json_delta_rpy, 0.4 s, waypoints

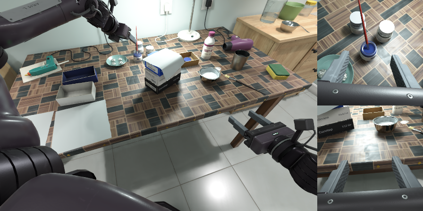R 502 -80 85, 69 67 -27, 70 -72 0, 68. L 682 486 151, 71 2 -71, 2 -100 0, 66. Camera 124 36 473, 58 30 -76, 45 -89 0

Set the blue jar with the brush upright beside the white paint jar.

{"done": true}
